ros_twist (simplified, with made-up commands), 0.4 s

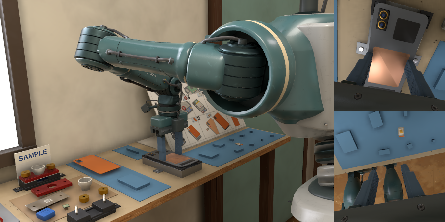R 313 -176 141, 0 0 -100, -1 -100 0, 40. L 398 72 40, 1 0 -100, 0 -100 0, 56. Base. Camera -340 779 415, 71 -67 -23, -69 -72 -4

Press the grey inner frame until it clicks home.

right_twist: {linear: {x: 0.000, y: 0.000, z: 0.000}, angular: {x: 0.00, y: 0.00, z: 0.00}}
right_gripper: {position: 0.040}
left_twist: {linear: {x: 0.098, y: 0.078, z: 0.079}, angular: {x: -0.01, y: 0.01, z: 0.00}}
left_gripper: {position: 0.082}
cmd_vel: {linear: {x: 0.000, y: -0.001}, angular: {z: -0.002}}
